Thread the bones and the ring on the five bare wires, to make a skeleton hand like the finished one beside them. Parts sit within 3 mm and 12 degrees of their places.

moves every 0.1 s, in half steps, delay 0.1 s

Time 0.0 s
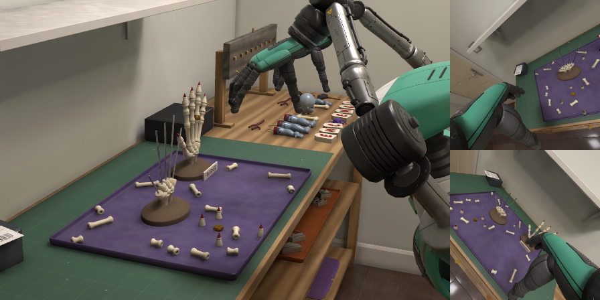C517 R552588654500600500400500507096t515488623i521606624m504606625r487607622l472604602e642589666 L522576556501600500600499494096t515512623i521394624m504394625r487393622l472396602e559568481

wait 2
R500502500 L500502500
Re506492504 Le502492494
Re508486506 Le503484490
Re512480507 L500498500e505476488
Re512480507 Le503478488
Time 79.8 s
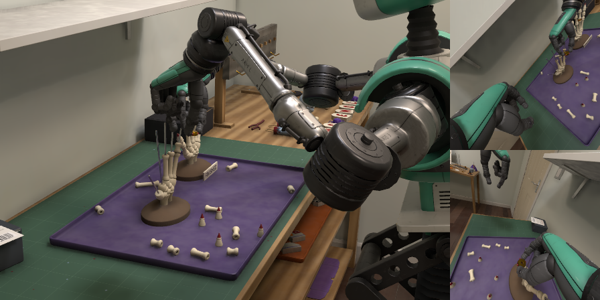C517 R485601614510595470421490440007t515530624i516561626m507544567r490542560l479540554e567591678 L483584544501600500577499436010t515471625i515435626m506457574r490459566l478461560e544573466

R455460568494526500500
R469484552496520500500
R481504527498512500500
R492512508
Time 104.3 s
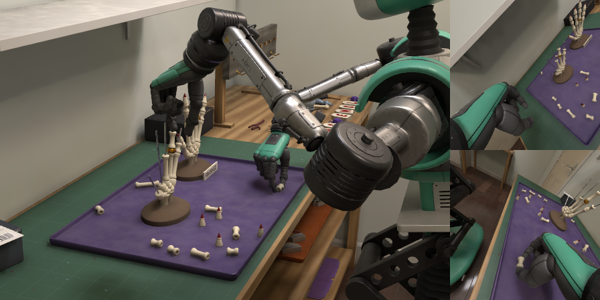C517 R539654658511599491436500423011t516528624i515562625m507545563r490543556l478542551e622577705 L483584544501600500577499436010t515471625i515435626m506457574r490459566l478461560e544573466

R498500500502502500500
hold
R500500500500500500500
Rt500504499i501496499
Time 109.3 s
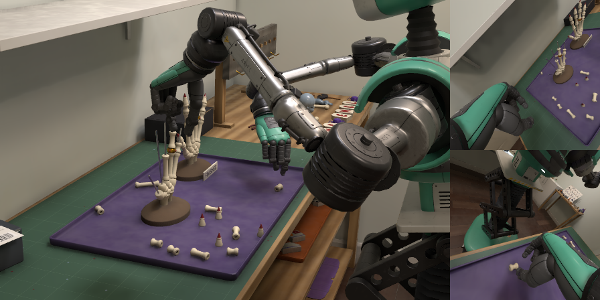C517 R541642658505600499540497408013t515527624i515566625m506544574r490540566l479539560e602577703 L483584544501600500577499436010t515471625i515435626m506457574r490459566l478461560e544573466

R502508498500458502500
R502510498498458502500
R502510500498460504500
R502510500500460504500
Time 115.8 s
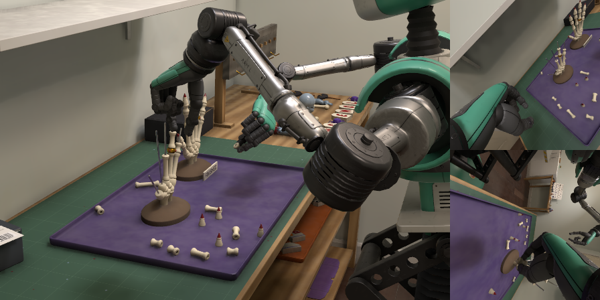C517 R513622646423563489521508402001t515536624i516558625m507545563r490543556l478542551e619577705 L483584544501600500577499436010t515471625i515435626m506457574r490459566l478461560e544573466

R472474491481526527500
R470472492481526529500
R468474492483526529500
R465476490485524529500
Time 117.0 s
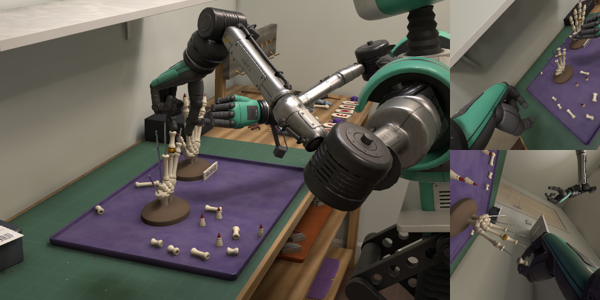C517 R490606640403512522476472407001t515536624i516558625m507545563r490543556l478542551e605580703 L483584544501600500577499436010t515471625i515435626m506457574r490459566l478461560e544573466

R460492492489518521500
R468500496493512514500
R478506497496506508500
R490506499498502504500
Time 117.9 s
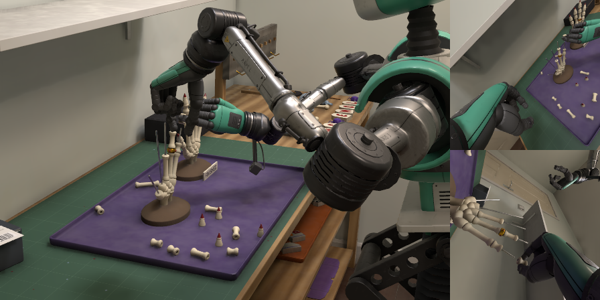C517 R481605638406499534469459414001t515536624i516558625m507545563r490543556l478542551e593587698 L483584544501600500577499436010t515471625i515435626m506457574r490459566l478461560e544573466

R500508498498502502500
R500510496
R500510496
R500508496
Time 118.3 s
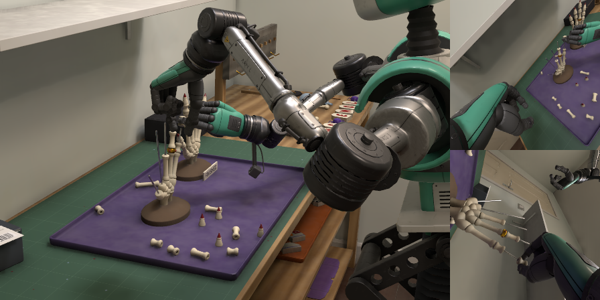C517 R480607638406498535469458415001t515536624i516558625m507545563r490543556l478542551e592588697 L483584544501600500577499436010t515471625i515435626m506457574r490459566l478461560e544573466

R500510496
R498510496
R498510496
hold
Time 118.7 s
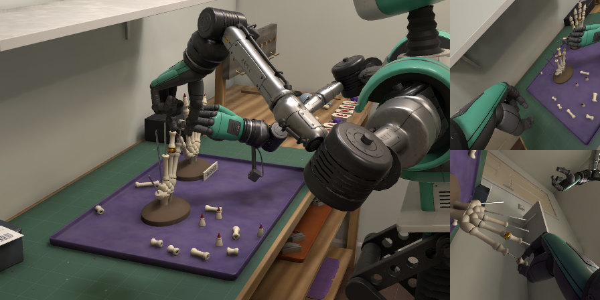C517 R480609637406498535469458415001t515536624i516558625m507545563r490543556l478542551e591590696 L483584544501600500577499436010t515471625i515435626m506457574r490459566l478461560e544573466

R500502498
hold
hold
R498510496
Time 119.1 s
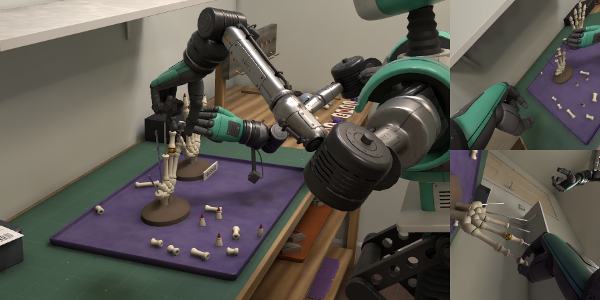C517 R480609637406498535469458415001t515536624i516558625m507545563r490543556l478542551e591590696 L483584544501600500577499436010t515471625i515435626m506457574r490459566l478461560e544573466

R497522490
R495530486
R495528488
R498518492
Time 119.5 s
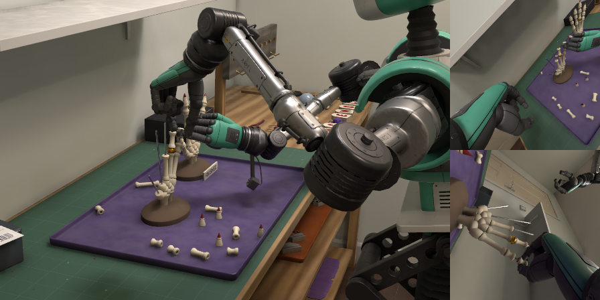C517 R479614635406498535469458415001t515536624i516558625m507545563r490543556l478542551e589592695 L483584544501600500577499436010t515471625i515435626m506457574r490459566l478461560e544573466

hold
hold
Rt501507498i501495499
Rt500502499i500498499
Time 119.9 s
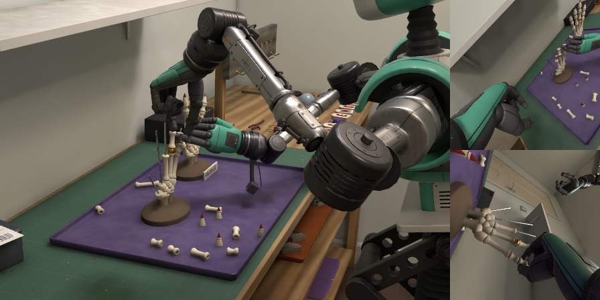C517 R479615634406498535469458415001t515536624i516558625m507545563r490543556l478542551e588593694 L483584544501600500577499436010t515471625i515435626m506457574r490459566l478461560e544573466

Rt500499500i500501500
Rt500499500
Rt500498500i500502500
Rt500498500i499503500
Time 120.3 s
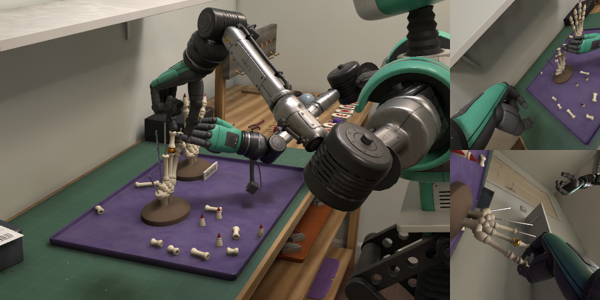C517 R479615634406498535469458415004t515534624i516560625m507545563r490543556l478542551e588593694 L483584544501600500577499436010t515471625i515435626m506457574r490459566l478461560e544573466

Rt500496500i499504500
Rt500496500m500499503r500498502l500499502
Ri500502500m500500504r500499504l500499503
Rm500499508r500498507l501497504
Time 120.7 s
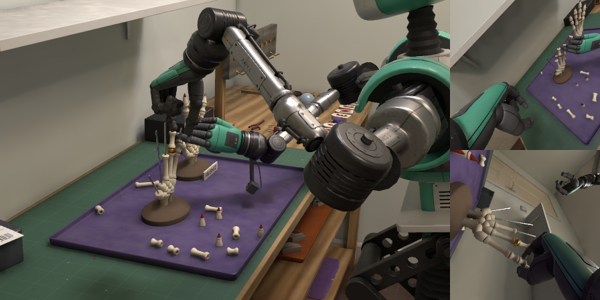C517 R479615634406498535469458415010t515530624i515564625m507544565r490542558l478541552e588593694 L483584544501600500577499436010t515471625i515435626m506457574r490459566l478461560e544573466

R502498500l501499505
R512496497500498500500m500501504r500500504
R522492497498496496500m500500502r500500502l500500503
R528490497497490488500m499499503r500500502
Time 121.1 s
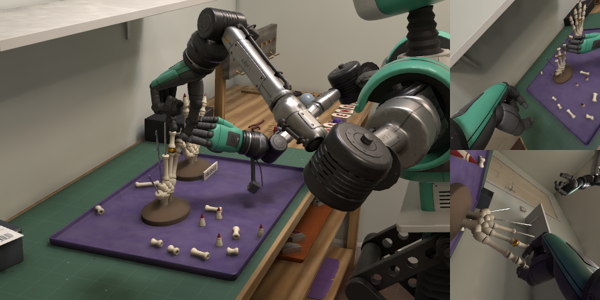C517 R481615634406500534470458415010t515529624i515564625m507544571r490541564l478539557e590593695 L483584544501600500577499436010t515471625i515435626m506457574r490459566l478461560e544573466

R530490494497482480500m499499503l500500502
R530500494495476474500r500500502l501500502e533462524
R526508493494474470500r500499501
R522516493494474470500
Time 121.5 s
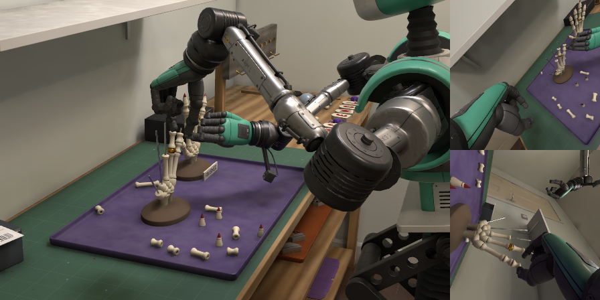C517 R487615632403516519476460412010t515529624i515564625m506543574r490541566l479539560e596586700 L483584544501600500577499436010t515471625i515435626m506457574r490459566l478461560e544573466

R518518491492474470500
R514520491492474468500
R512520491494474468500
R510522491496478464500
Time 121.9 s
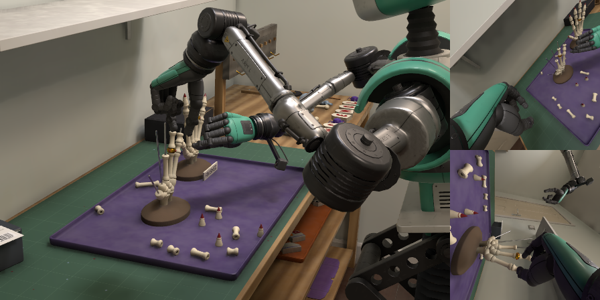C517 R490620629407538501483460410010t515529624i515564625m506543574r490540566l479539560e600583702 L483584544501600500577499436010t515471625i515435626m506457574r490459566l478461560e544573466

R510524491498484462500
R507520490500486460500
R507524488500488460500
R507524488500488460500
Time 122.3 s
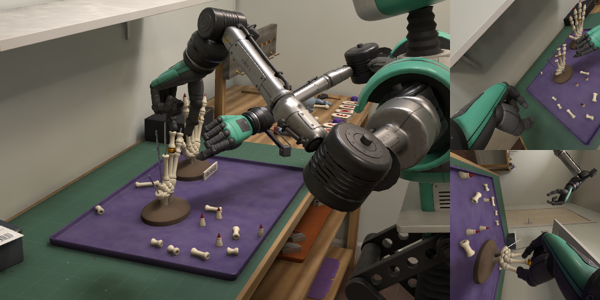C517 R492626627422562491482465408010t515529624i515564625m506543574r490540566l479539560e598579701 L483584544501600500577499436010t515471625i515435626m506457574r490459566l478461560e544573466

R507524490500490460500
R505522490500490460500
R505524490502490460500
R505526488504494460500
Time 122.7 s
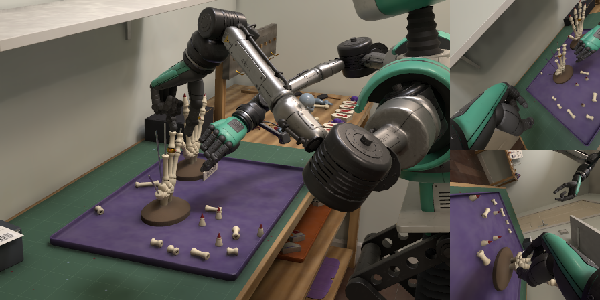C517 R495632625443581487480471407010t515529624i515564625m506543574r490540566l479539560e592576699 L483584544501600500577499436010t515471625i515435626m506457574r490459566l478461560e544573466

R503526486508498460500e451462477
R503524486510502459500e449458473
R503524488510502459500e448464469
R505528488510504459500
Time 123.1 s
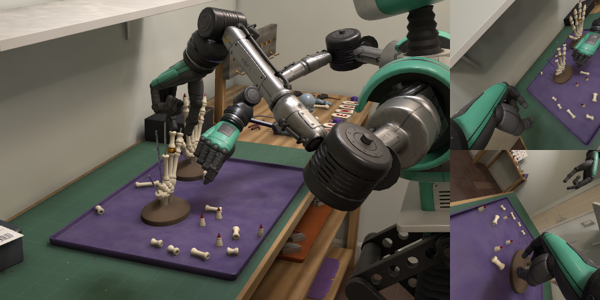C517 R496637622465593491474481405010t515529624i515564625m506543574r490540566l479539560e584571695 L483584544501600500577499436010t515471625i515435626m506457574r490459566l478461560e544573466

R503528488508504462500
R501528490508502464500
R502526492508502468500
R500522494507502478500
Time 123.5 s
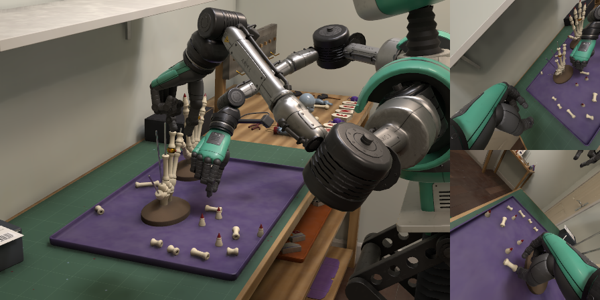C517 R498644621494600498468497405010t515529624i515564625m506543574r490540566l479539560e572568687 L483584544501600500577499436010t515471625i515435626m506457574r490459566l478461560e544573466

R500520498503500486500
R500512500
R500504500500500498500
hold
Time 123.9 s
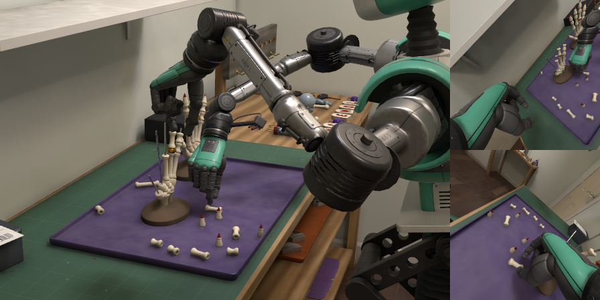C517 R498647620501600500468500405010t515529624i515564625m506543574r490540566l479539560e570570684 L483584544501600500577499436010t515471625i515435626m506457574r490459566l478461560e544573466

hold
R500506500t500498500i500502500
R500520500500500502500
R500530500t500498500
R500528500
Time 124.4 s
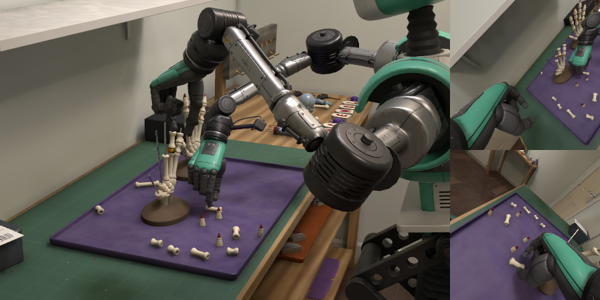C517 R498650620500600500468500405012t515527624i516566625m506543574r490540566l479539560e569572684 L483584544501600500577499436010t515471625i515435626m506457574r490459566l478461560e544573466

R500520500
R502514500
R502508500
R500504500
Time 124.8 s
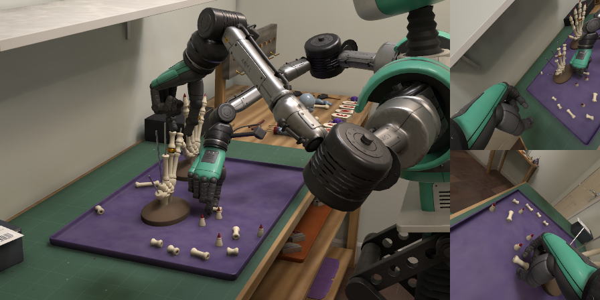C517 R498653620500600500468500405013t515527624i516566625m506543574r490540566l479539560e569573684 L483584544501600500577499436010t515471625i515435626m506457574r490459566l478461560e544573466

R500504502502500500500i499501500
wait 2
Rt500502500i499498500
Rt500505500i500496500
hold
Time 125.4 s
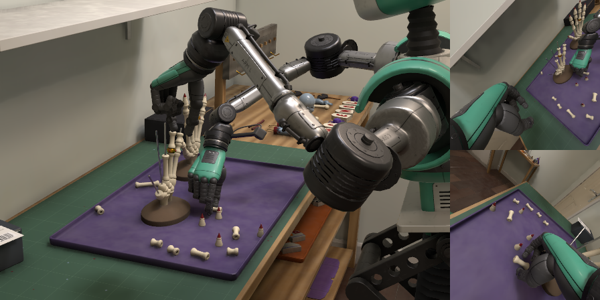C517 R498653620500600501468500405012t515528624i515566625m506543574r490540566l479539560e569573683 L483584544501600500577499436010t515471625i515435626m506457574r490459566l478461560e544573466

R500502502t500504500i500495500
Rt500504500i500495500
Ri501494500
Rt500504500i501494500
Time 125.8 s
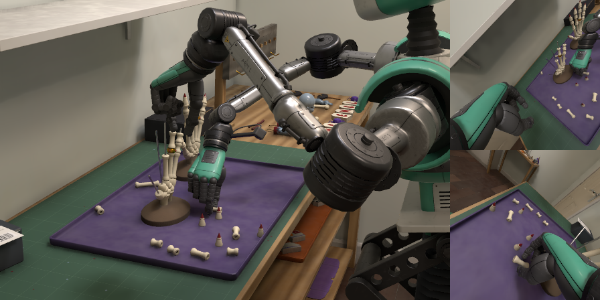C517 R498653620500600500468500405004t515533624i515562626m506543574r490540566l479539560e569573683 L483584544501600500577499436010t515471625i515435626m506457574r490459566l478461560e544573466

Rt500504500i501493500
Rt500504500i501493499
Rt500502499i500495498
Rt500506498i501492497m500500498r500501498l500500498
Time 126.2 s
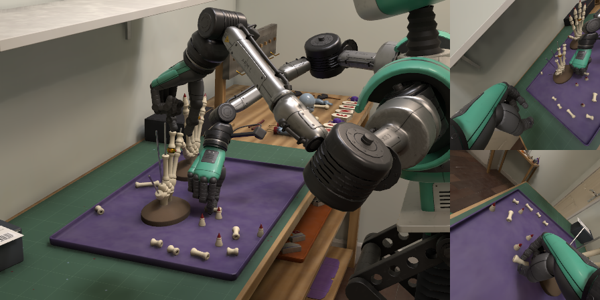C517 R498653620500600500468500405001t515535625i516558627m506543574r490540566l479539560e569573683 L483584544501600500577499436010t515471625i515435626m506457574r490459566l478461560e544573466

R502502502t501509497i502491497m501500497r500500497
Rr500500497l501500497
Rt501510497m500500497r500500497
Rm500500497r500500497l501501497
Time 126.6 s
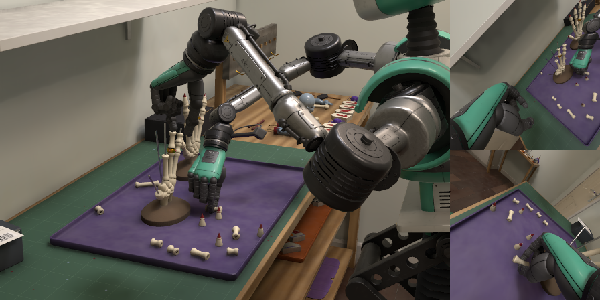C517 R498653620500600501468501405000t515535624i517556626m507543571r490540563l479539557e569573684 L483584544501600500577499436010t515471625i515435626m506457574r490459566l478461560e544573466

Rm500500497r500500497
hold
R500500500m500500497r500501497l500500498
R500490500
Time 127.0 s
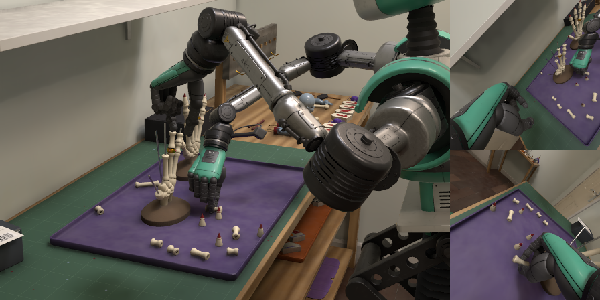C517 R498653620500600501468501405000t515536624i517557626m507544568r490540560l479540554e569573684 L483584544501600500577499436010t515471625i515435626m506457574r490459566l478461560e544573466

R498476498500498502500
R494462492507496510500t502509497m500500497r499501498l500501498
R491458482515492519500
R487464475521490525500
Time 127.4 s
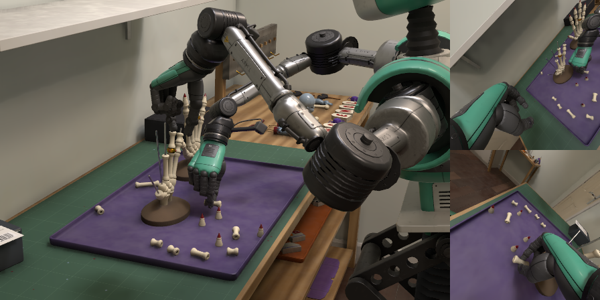C517 R497648620496600504470502405000t515536624i517557626m507544565r490541557l479541552e569571684 L483584544501600500577499436010t515471625i515435626m506457574r490459566l478461560e544573466

R484474469524488529500m500501499r500501499l500501499e483440473
R484486465524486531500
R484492463524486531500
R482494463524488531500
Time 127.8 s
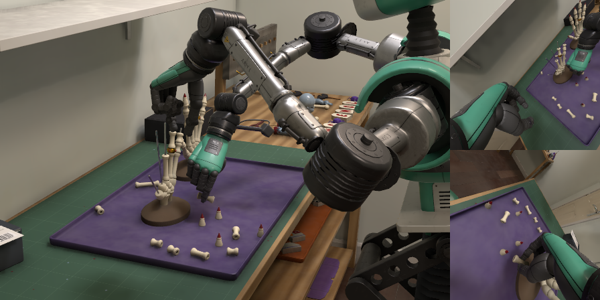C517 R492644613472594520477514404000t516536624i517557626m507545563r490542556l478542551e565557677 L483584544501600500577499436010t515471625i515435626m506457574r490459566l478461560e544573466

R478488465524488531500e477458451
R474478467524486531500e484486471
R468470470524486531500e487498479
R467466474522484531500e489490477
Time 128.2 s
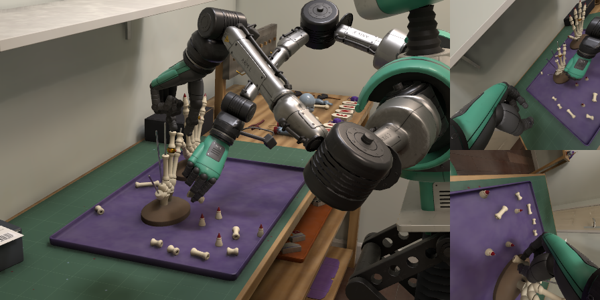C517 R486639607450581531482526405000t516536624i517557626m507545563r490542556l478542551e561552669 L483584544501600500577499436010t515471625i515435626m506457574r490459566l478461560e544573466

R467458476520482533500
R473460477518480533500
R477462477516480533500
R479466479516480533500
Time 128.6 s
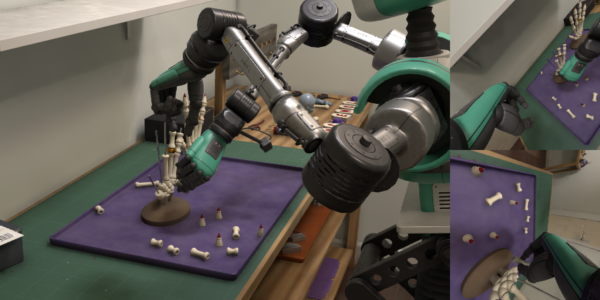C517 R480632602432565533487534407000t516536624i517557626m507545563r490542556l478542551e560550666 L483584544501600500577499436010t515471625i515435626m506457574r490459566l478461560e543574466

R481470479516482533500
R479472479518486533500
R477476475522490533500e485528489
R474480471528496533500e479534477
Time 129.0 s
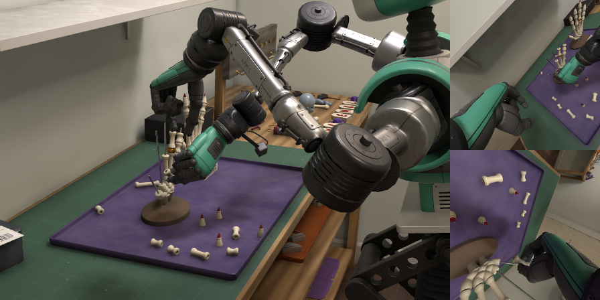C517 R474624597414540531488544411000t516536624i517557626m507545563r490542556l478542551e558554665 L483584544501600500577499436010t515471625i515435626m506457574r490459566l478461560e544574466

R472484467530500531500e474538465
R470486469530500529500e474538459
R468486472529500527500e478526457
R469488476527496527500
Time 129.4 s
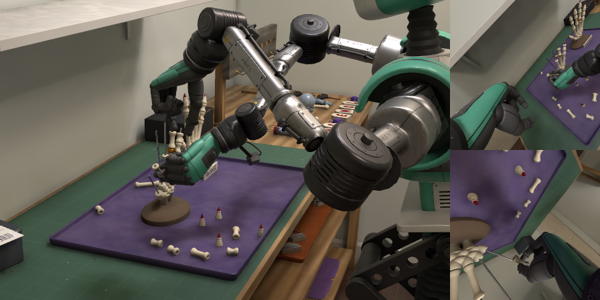C517 R469620592409518536479556420000t516536624i517557626m507545563r490542556l478542551e554559660 L483584544501600500577499436010t515471625i515435626m506457574r490459566l478461560e544573466

R471488483521494525500e487522473
R476498495515494517500e494530492
R482504507509496510500e498528504
R490506509
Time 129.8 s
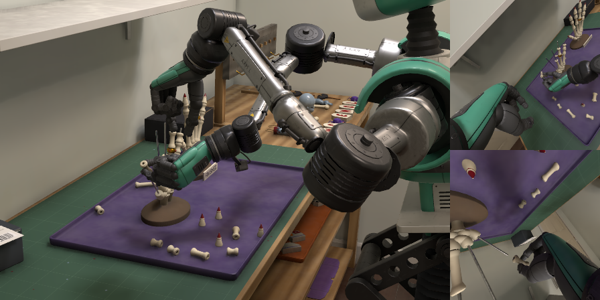C517 R463618589406499534473564428000t516536624i517557626m507545563r490542556l478542551e551565654 L483584544501600500577499436010t515471625i515435626m506457574r490459566l478461560e544573466

R498504506500498502500
R500500500
hold
hold
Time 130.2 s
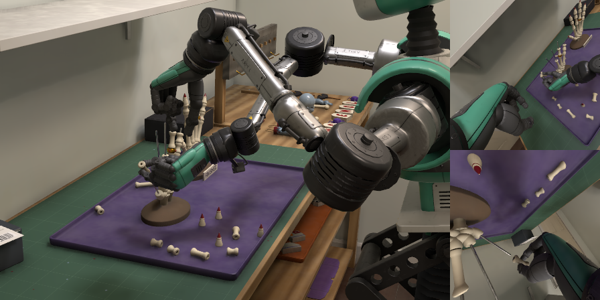C517 R462619590406498534473563428000t516536624i517557626m507545563r490542556l478542551e552566655 L483584544501600500577499436010t515471625i515435626m506457574r490459566l478461560e544573466

R504502504496500504500
R506504506490498507500
R504506508
R502508508
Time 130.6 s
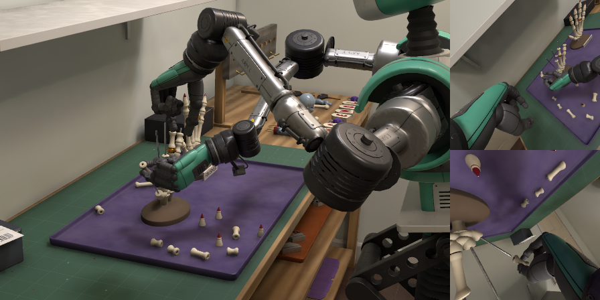C517 R463620591406497533472559425000t516536624i517557626m507545563r490542556l478542551e552569657 L483584544501600500577499436010t515471625i515435626m506457574r490459566l478461560e544573466

R502508506
R504508506
R504508506
R504508508
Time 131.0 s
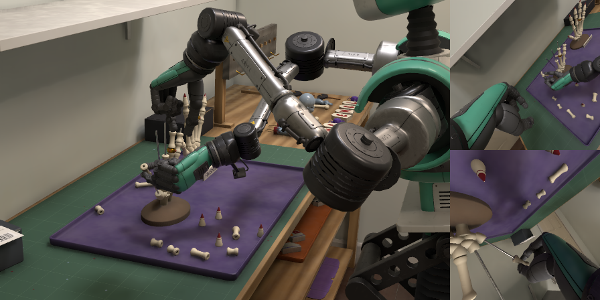C517 R463621592406497533472560425000t516536624i517557626m507545563r490542556l478542551e553570658 L483584544501600500577499436010t515471625i515435626m506457574r490459566l478461560e544573466

R502506506
hold
hold
hold
R507520518t502509497i500492497r500501500
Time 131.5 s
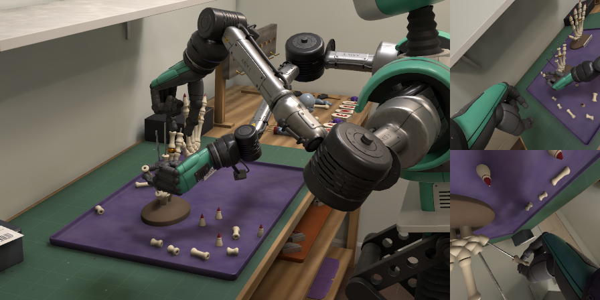C517 R464622593406497533472560425000t516536624i517557626m507545563r490542556l478542551e553570659 L483584544501600500577499436010t515471625i515435626m506457574r490459566l478461560e544573466

R514542533e516546533
R516554543
R514550539
R512538529
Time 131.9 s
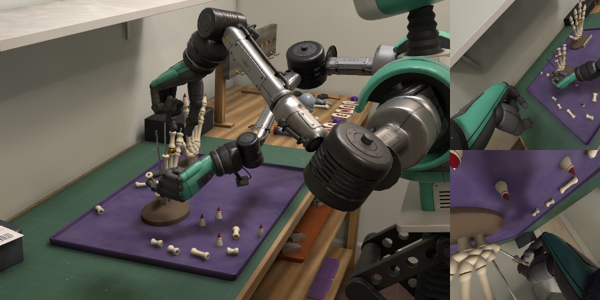C517 R466630599406497533472559425000t516536624i516557626m507545563r490543556l478542551e556578665 L483584544501600500577499436010t515471625i515435626m506457574r490459566l478461560e544573466

R509524520
R505512510
hold
hold
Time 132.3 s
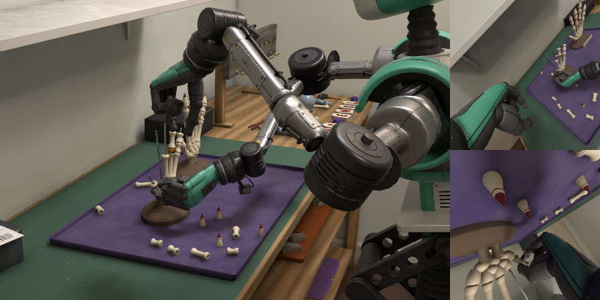C517 R467635603406497533472560425000t516536624i516557625m507545563r490543556l478542551e557581667 L483584544501600500577499436010t515471625i515435626m506457574r490459566l478461560e544573466

hold
Rt501505499i501496499
Rt500499500i500499500
Ri500501500
Rt500499500i500502500
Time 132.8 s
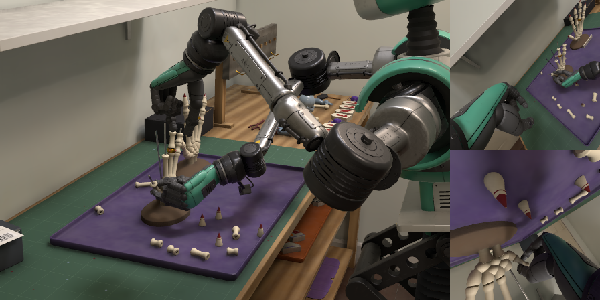C517 R467635603406497533472560425002t516534624i516557626m507545563r490543556l478542551e557581667 L483584544501600500577499436010t515471625i515435626m506457574r490459566l478461560e544573466

Rt500498500
Rt500497500i499503500
Rt500495500i499506500m500500502r500498503l500499503
Rt500497500m500499507r500497504
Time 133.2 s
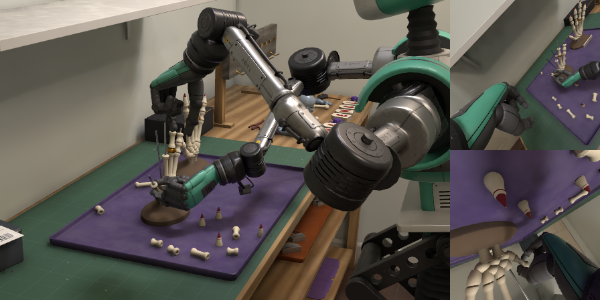C517 R467635603406497533472560425007t515531624i515561626m507545564r490542557l478541552e557581667 L483584544501600500577499436010t515471625i515435626m506457574r490459566l478461560e544573466

Rt500498500m500500505r500498506l501498506
Rm500500503
R506498498m500499504l500500503
R512494493m500499505r500500502l500500502
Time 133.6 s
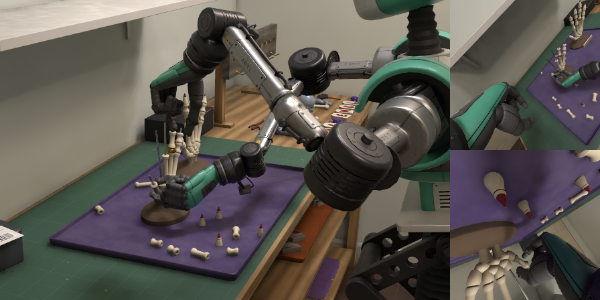C517 R467635603406497533472560425010t515529624i515565626m507544569r490540563l479540557e557580667 L483584544501600500577499436010t515471625i515435626m506457574r490459566l478461560e544573466

R523486485m500499504r500500502l500500502
R539476478r500500502
R551462477504500494500m499501501r500500502
R553446483511496485500e500434508
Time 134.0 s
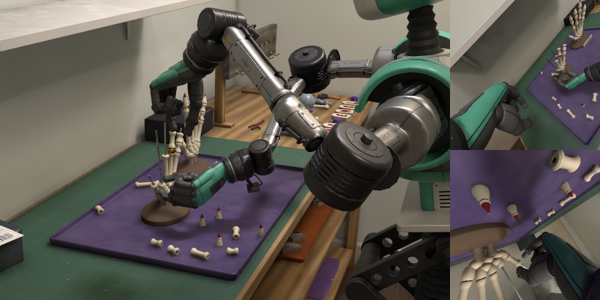C517 R475631599405498533473560425010t515529624i515565626m507543573r490540565l478540559e557578668 L483584544501600500577499436010t515471625i515435626m506457574r490459566l478461560e544573466

R550438489519492477500e502408504
R544440494523490471500
R542442494524490469500
R542442494526488469500
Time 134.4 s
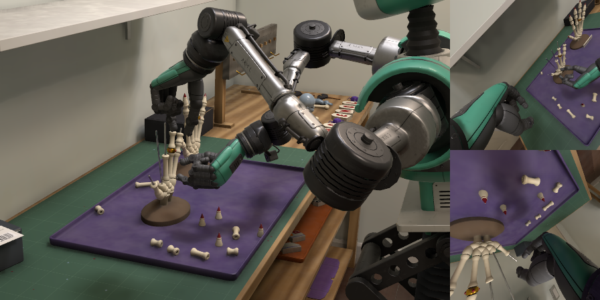C517 R483621597404509528487573432010t515529624i515565626m506544574r490540566l478540559e558564669 L483584544501600500577499436010t515471625i515435626m506457574r490459566l478461560e544573466

R544440494525484471500
R546440494523478473500
R548442496521474475500
R546444496517472475500
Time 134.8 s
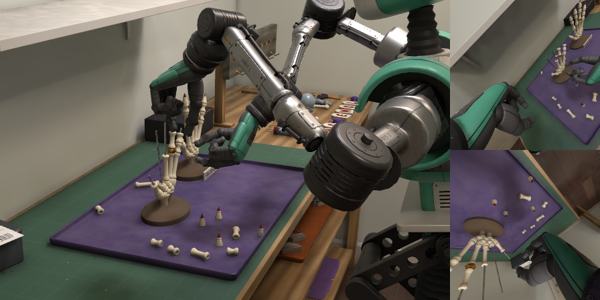C517 R494608595405525516513584448010t515529624i515565626m506544574r490540566l478540559e565542668 L483584544501600500577499436010t515471625i515435626m506457574r490459566l478461560e544573466

R540446498513470475500
R534450502509470474500
R530450504507470472500
R528448509504470470500
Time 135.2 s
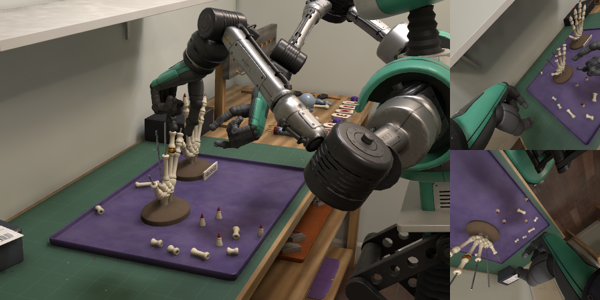C517 R502599595409542499538583460010t515529624i515565626m506544574r490540566l478540559e572535673 L483584544501600500577499436010t515471625i515435626m506457574r490459566l478461560e544573466

R531446512507470472500
R533442518509470476500
R531444522511472479500
R527450523511476483500
